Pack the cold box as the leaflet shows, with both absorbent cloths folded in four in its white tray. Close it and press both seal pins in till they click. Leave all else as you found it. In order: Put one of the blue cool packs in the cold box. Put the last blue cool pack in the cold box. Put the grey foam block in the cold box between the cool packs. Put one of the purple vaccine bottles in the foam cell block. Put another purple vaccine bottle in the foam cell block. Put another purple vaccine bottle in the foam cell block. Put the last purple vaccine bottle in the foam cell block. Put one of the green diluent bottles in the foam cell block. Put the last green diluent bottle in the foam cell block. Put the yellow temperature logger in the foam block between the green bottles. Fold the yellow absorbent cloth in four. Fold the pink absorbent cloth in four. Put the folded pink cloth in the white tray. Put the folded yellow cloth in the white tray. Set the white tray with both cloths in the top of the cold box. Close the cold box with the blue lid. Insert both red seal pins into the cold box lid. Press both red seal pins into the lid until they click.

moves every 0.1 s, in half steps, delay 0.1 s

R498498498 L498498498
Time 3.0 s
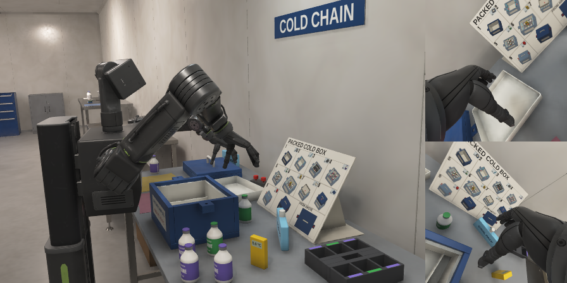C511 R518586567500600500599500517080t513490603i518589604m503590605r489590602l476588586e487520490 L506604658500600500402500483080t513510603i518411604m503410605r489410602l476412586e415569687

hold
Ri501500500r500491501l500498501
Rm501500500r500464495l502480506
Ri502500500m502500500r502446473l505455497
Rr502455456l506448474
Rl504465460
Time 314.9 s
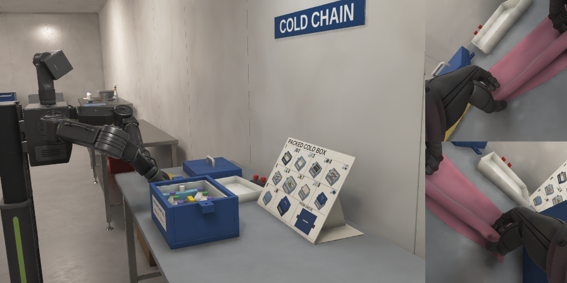C511 R448644649500600500596500528029t513519604i517561605m503562605r490560602l477562592e413564576 L435644691500600500404500472030t513481604i518439605m503438605r489441602l477439592e384563745

Rt500501500i500499500m501500500 Lt500499500i500501500m501500500r500501500l500502500
Rt500505499i500497499m500498500 Lt500494499i500503500m500502500r500502500l500502500
Rt499497501i500501501 Lt500503500i501500500r500497500l500498500
Rt500502500i500497500m500496500r500496500l500496500 Lt500498500i500504500m500504500r500502500l500502500
Rm500496500 Lm500504500
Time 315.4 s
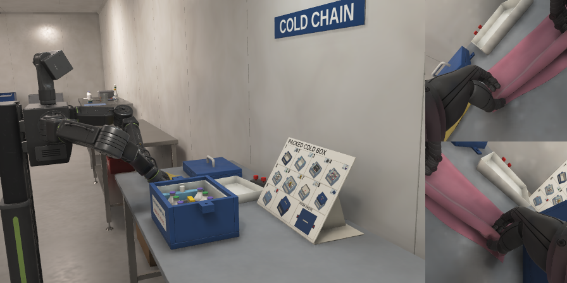C511 R448644649500600500596500528023t513523604i517557605m503560605r490560602l477561592e413564576 L435644691500600500404500472023t513477604i518442605m503440605r489443603l477441592e384563745

Rt500499500i500499500m500501500r500495500l500496500 Lm500504500
Rt500505499i500497499m500499500r500495500l500496500 Lt500496499i500502499m500501500r500504500l500504500
Rt501511497i500494498m500498499 Lt501490498i500505499m500502500r500504500l500504500
Rt501514496i500493498m500496499 Lt501486496i500507498m500503499
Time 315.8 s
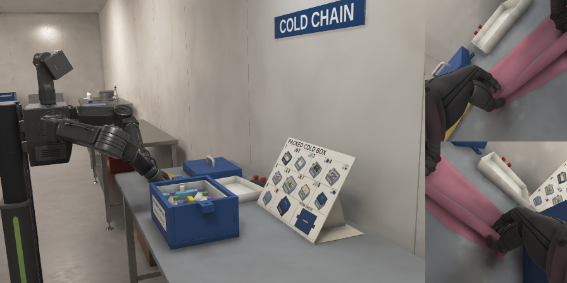C511 R448644649500600500596500528021t513523604i517555605m503558605r490554602l476556592e413564576 L435644691500600500404500472019t513476604i518445605m503444605r489445603l477443592e384563745

Rt501511497l500498500
Ri500496499r500499500 Li500504499m500503499r500502500l500502500
Rm500498500r500498500l500498500 Lt500499500i500501500r500502500l500502500
Rt500502500i500497500 Lt500503502i500499501r500502500l500502500
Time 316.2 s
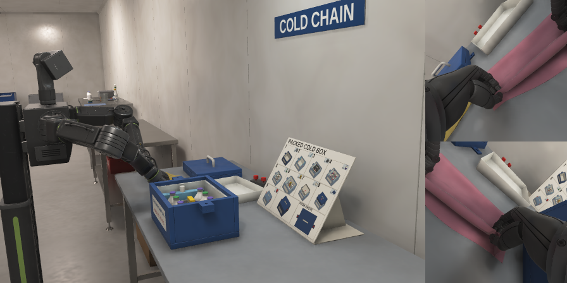C511 R448644649500600500596500528004t514535601i517550603m504554604r490552602l476553592e413564576 L435644691500600500404500472003t514464601i518451603m503447604r489449603l477447592e384563745

Rt500499500i500499500m500499500r500498500l501498500 Lt499505502m500500501r500502500
Rt499497501r500498500 Ll500502500
Rt499496502i500500501m500500501l500498500 Lt500503501r500502500
Rt500500501i500499500m500499500 Lt500498500i500501500m500501500
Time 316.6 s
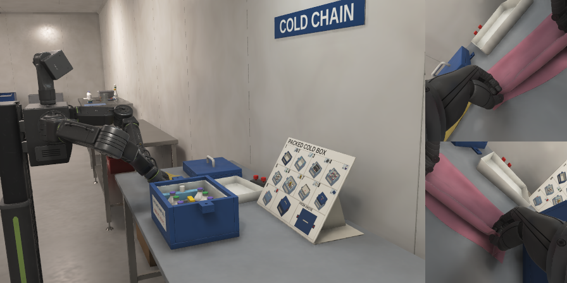C511 R448644649500600500596500528006t513533602i518549604m504553604r490549602l477551592e413564576 L435644691500600500404500472007t513469603i518450604m503447605r489451603l476450592e384563745

Rt500504499i500497500 Lt501493498i500504499m500502499
Rt501507498i500496499m500497499r500498500l500499500 Ll500501500
Lt500494498m500502500r500501500
Rl500499500 Li500503499
Ri500496499l500499500
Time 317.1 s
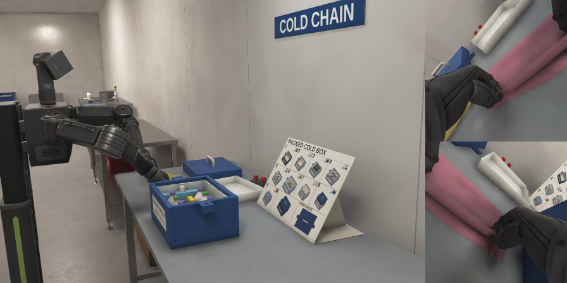C511 R448644649500600500596500528002t514535602i518548604m503551604r490547602l476549592e413564576 L435644691500600500404500472001t513465602i518453604m503450605r489453603l476451592e384563745

Rt500505498r500499500l500499500 Lt500496499m500502500r500501500l501501500
Rm500498500
Rl500499500
L498498502t500495498i499504499r500501500l500501500
R498496502r500499500 L498496502m500502499
R498494502i499496499 L498494502
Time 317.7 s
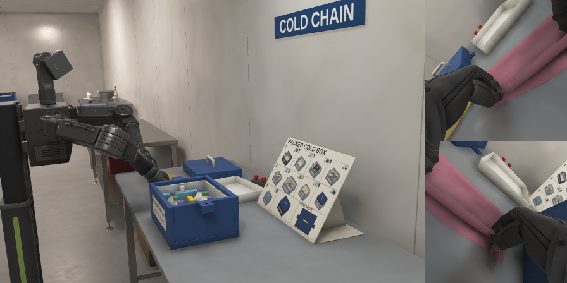C511 R448644649500600500596500528001t514535602i518548605m503550604r490546602l476548592e413564576 L435644691500600500404500472001t513464602i518452604m503450605r489454603l477452592e384563745

R498492502 L500492502l500501500
R500488502 L500488502500498500500
R502484502500498500500t500506499l501499500 L502484502
R506478503t501506498i500496498 L506478503
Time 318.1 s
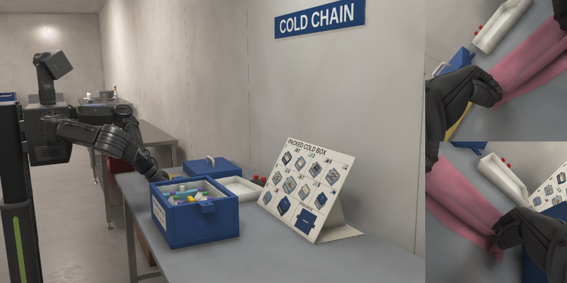C511 R448643649500600500596500528001t513535602i517547605m503550604r490546603l476548592e412564576 L436643691500600500404500472000t513464602i517453604m503452604r489455603l477453592e384563745

R507470503i500495498m500498500r500499500 L507472503
R513462507t501506498l500499500 L513464507
R517454507 L517456507
R524446511e506470503 L525446509
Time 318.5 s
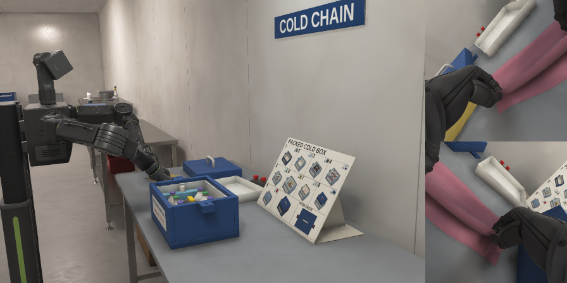C511 R450639649500600500596500529001t513535603i517548605m503549605r490545603l477547592e412562575 L437639692500600501404500471000t513464602i517452604m503452604r489455603l477454592e384560746

R530436512e507468507 L530436512
R534430513e506464509 L534430513e500476502
R536426513 L538426513e498458500
R538426513 L538426513e498460498
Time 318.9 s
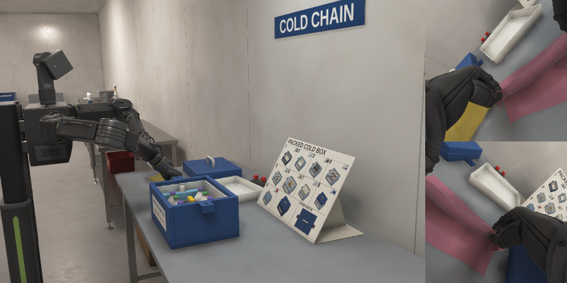C511 R455629651500600500596500529001t513535603i517548605m503549605r490545603l477546592e413557576 L442629693500600501404500471000t513464602i517452604m503452604r489455603l477454592e384555747

R538426513 L538426513e496456497
R538426513 L536426513
R536426513 L536426515
R538424513 L536424515
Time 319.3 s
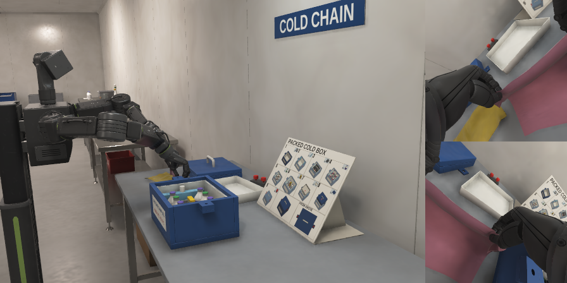C511 R461617653500600500596500529001t513535603i517548605m503549605r490545603l477546592e414552578 L449617695500600500404500471000t512464602i517452604m503452604r489455603l477454592e383548747

R536424513 L538426515
R536426513 L538426513
R536424513e508468522 L536426513e501472486
R536426513e508466524 L536426513
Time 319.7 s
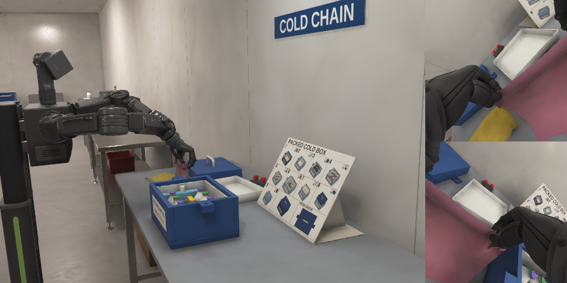C511 R469604655500600500596501529001t513535603i517548605m503549605r490545603l477546592e415546581 L456604698500600500404500471000t512464602i517452604m503452604r489455603l477454592e383543745

R536424513 L536424513
R536426513 L536426513
R536426513500500498500 L534428513
R531438510 L528438511
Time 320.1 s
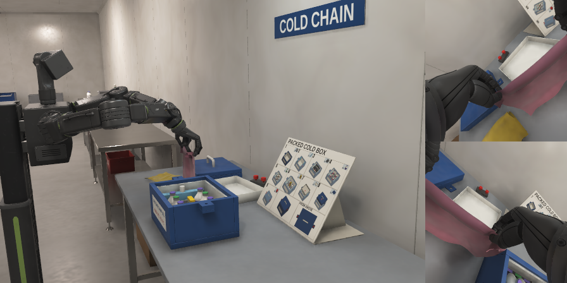C511 R476591657500600500596500529001t513535603i517548605m503549605r490545603l477546592e416541585 L463591700500600500404500471000t512464602i517452604m503452604r489455603l477454592e383539742

R523452508 L521452510
R511470504 L511470506
hold
L500494502
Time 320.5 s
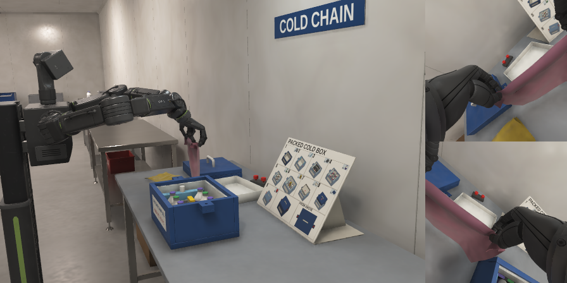C511 R479584658500600500596500529001t513535603i517548605m503549605r490545603l477546592e416539587 L467584701500600500404500471000t512464602i517452604m503452604r489455603l477454592e383537740

hold
R498498502
hold
hold
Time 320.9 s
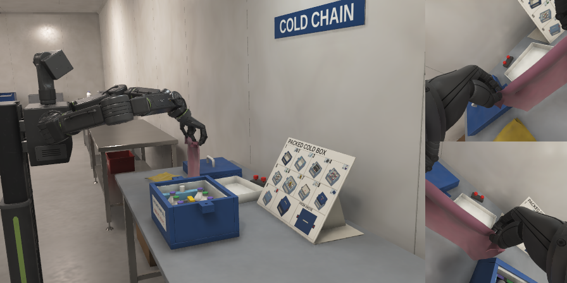C511 R480584658500600500596500529001t513535603i517548605m503549605r490545603l477546592e417539587 L467584701500600500404500471000t512464602i517452604m503452604r489455603l477454592e383537740

hold
hold
hold
hold
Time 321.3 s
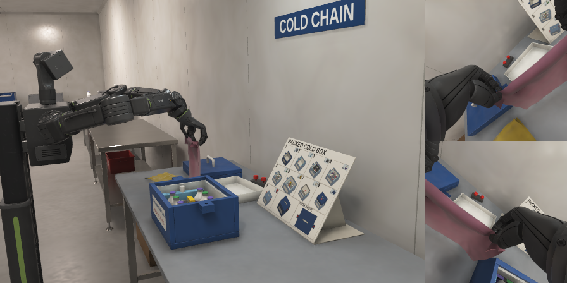C511 R480584658500600500596500529001t513535603i517548605m503549605r490545603l477546592e417539587 L467584701500600501404500471000t512464602i517452604m503452604r489455603l477454592e383537740

hold
hold
hold
hold
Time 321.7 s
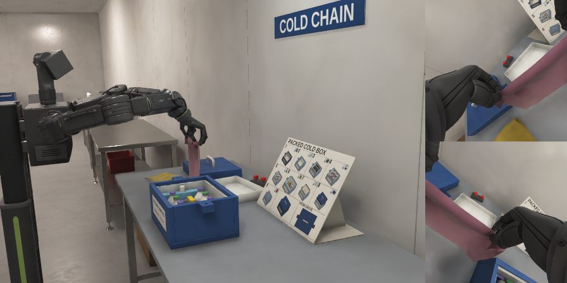C511 R480584658500600500596500529001t513535603i517548605m503549605r490545603l477546592e417539587 L467584701500600500404500471000t512464602i517452604m503452604r489455603l477454592e383537740

hold
hold
hold
R500506502 L498506502
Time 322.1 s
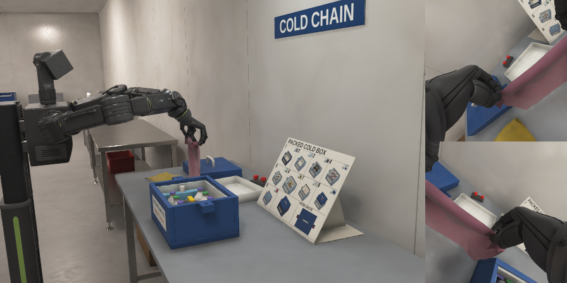C511 R480584658500600500596500529001t513535603i517548605m503549605r490545603l477546592e417539587 L467584701500600500404500471000t512464602i517452604m503452604r489455603l477454592e383537740

R502514502 L502514502
R505526505 L505526505
R507534505 L509536506
R505540505 L507542505e507522493
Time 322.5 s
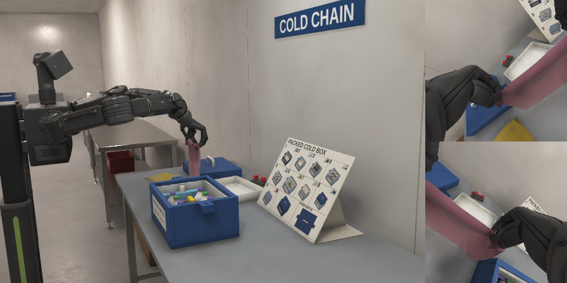C511 R480586659500600500596500529001t513535603i517548605m503549605r490545603l477546592e417540587 L468586701500600500404500471000t512464602i517452604m503452604r489455603l477454592e383539740

R502542502 L501542504e505518497
R488536498 L486536497
R471532492 L471530492
R459526488 L459526490
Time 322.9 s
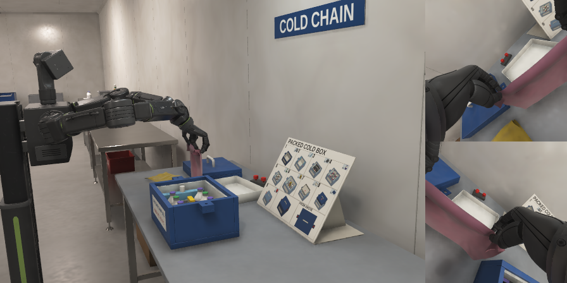C511 R481593659500600500596500529001t513535603i517548605m503549605r490545603l477546592e418543588 L469593702500600500404500471000t512464602i517452604m503452604r489455603l477454592e384541740

R452522487e488504475 L452524487
R450522484 L450522486
R450522486 L448524484
R448524484 L448524486
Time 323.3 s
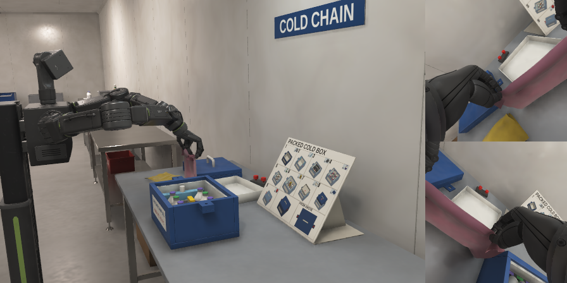C511 R474598656501600500596499529001t513535603i517548605m503549605r490545603l477546592e415544582 L461598699500600501404501471000t512464602i517452604m503452604r489455603l477454592e383541744

R446524484 L446524484
R444524483 L444524483e493496513
R444524483 L444524485e494496511
R446524486 L446524486e497498507
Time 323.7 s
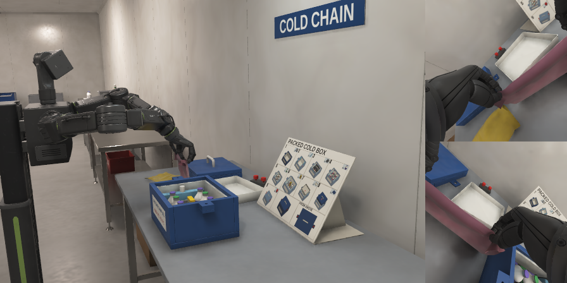C511 R466602654501600500596499529001t513535603i517548605m503549605r490545603l477546592e413546578 L453602697500600501404501471000t512464602i517453604m503452604r489455603l477454592e382541747

R448526486 L446526486
R450530486 L448530484
R450534486 L452534487
R452536487 L452536487
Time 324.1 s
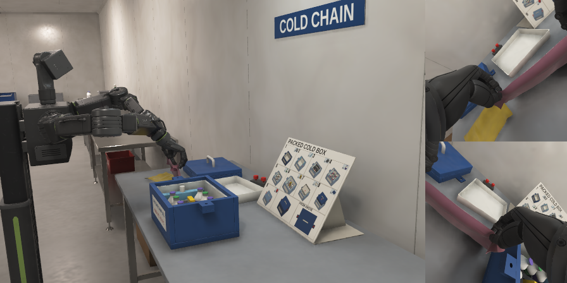C511 R458606651501600500596499529001t513535603i517548605m503549605r490545603l477546592e410548573 L445606694501600501404501471000t512464602i517453604m503452604r489455603l477454592e381541748

R454534487 L454534487
R459530488 L459530490
R467522492 L469522492
R478514496 L480514496
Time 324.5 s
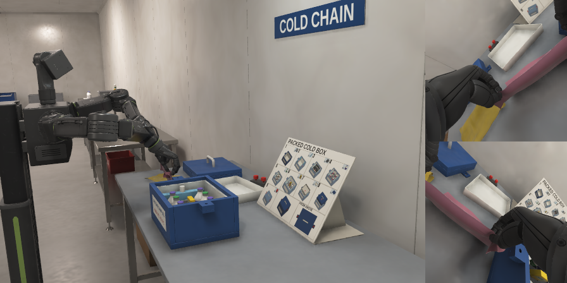C511 R450612649501600500596499529001t513535603i517548605m503549605r490545603l477546592e408552570 L438612692500600500404500471000t512464602i517453604m503452604r489455603l477454592e381543749

Re500496500
R496500501500500502500
R498498502
hold
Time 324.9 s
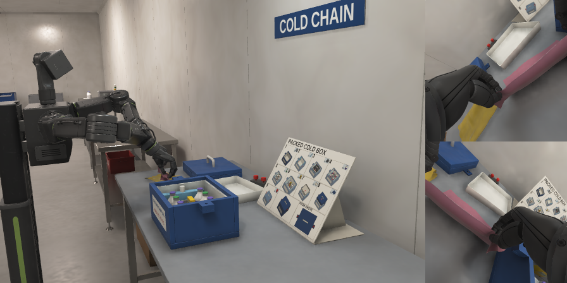C511 R448614648500600500596500529001t513535603i517548605m503549605r490545603l477546592e407552569 L435614691500600501404500471000t512464602i517453604m503452604r489455603l477454592e381544749

hold
hold
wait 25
R494506499498502498500 L496506499500502500500e500500500
R490518498494504497500 L496518499500504500500e503506496
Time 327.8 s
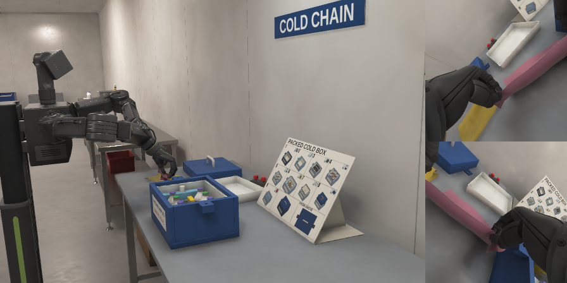C511 R448614648500600500596500529001t513535603i517548605m503549605r490545603l477546592e408551569 L435614691500600500404500471000t512464602i517453604m503452604r489455603l477454592e381544749

R482532497489506496500 L494532497500506500500e505516495
R480544496485508495500 L494544497500508500500e504522499
R484550497482508497500 L500550498498508502500
R496550499482506499500 L508550501498508502500
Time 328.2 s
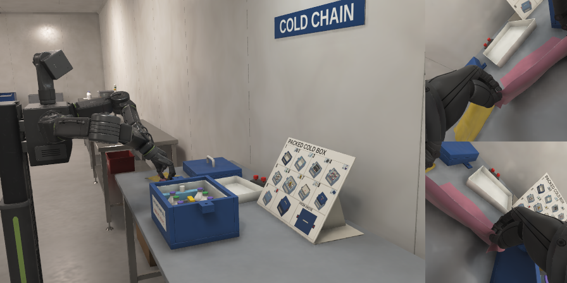C511 R446620647502600494597500526001t513535603i517548605m503549605r490545603l477546592e409553571 L435620690500600500403500475000t512464602i517453604m503452604r489455603l477454592e382546748

R513546505485504503500 L522546504499504504500
R527542507487502506500 L533542508499502506500
R537540511491502506500 L541540510498500510500
R541538512491500506500 L544538512496500509500
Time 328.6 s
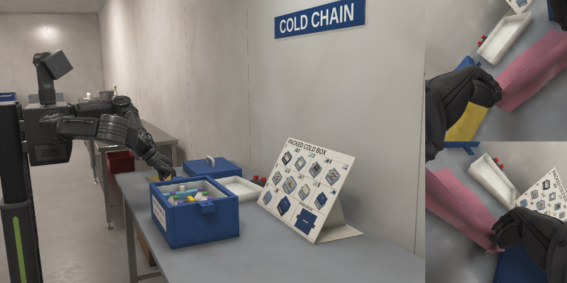C511 R449628647500599485597504523001t513535603i517548605m503549605r490545603l477546592e414555577 L439628691497600500403497477000t512464602i517453604m503452604r489455603l477454592e383552747

R542538512492500509500 L544540512496500509500
R542540512494500509500e523510541 L543540510496500509500
R541540510496500509500e519508538 L541540510498500510500
R537538509499500508500 L537540509499500508500
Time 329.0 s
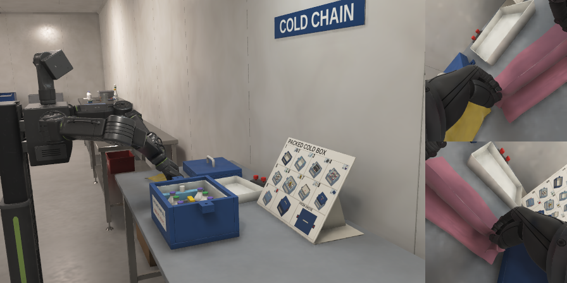C511 R456635649494598481597510523001t513535603i517548605m503549605r490545603l477546592e418557584 L447635693490599498403490477000t512464602i517453604m503452604r489455603l477454592e385558744

R531536508499500506500 L531536508e507530473
R525530507 L525532509498500502500e506528477
R519524506 L519524506e503522482
R511516504 L511518506e502520488
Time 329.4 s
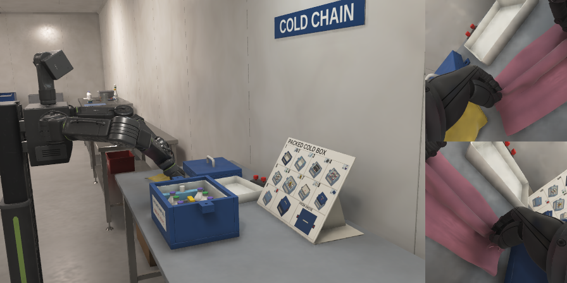C511 R462641650490598480596514522001t513535603i517548605m503549605r490545603l477546592e420559590 L453641694486599497404486477000t512463602i517453604m503452604r489455603l477454592e386564739

R506510503 L506510503e502510490
hold
hold
hold
